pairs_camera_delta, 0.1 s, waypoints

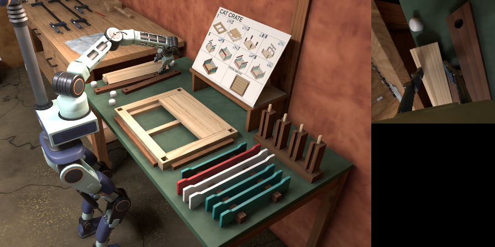R -173 -368 2134, -36 28 89, 38 91 -13, 63. Base. Camera 1001, 0 -81 -58

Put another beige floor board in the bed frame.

position x=-18 y=-15 z=-7 rotation rx=-10.2 ry=+3.6 rz=-5.8 grip=-10 | base forward=+0 left=+0 turn_left=+0.0
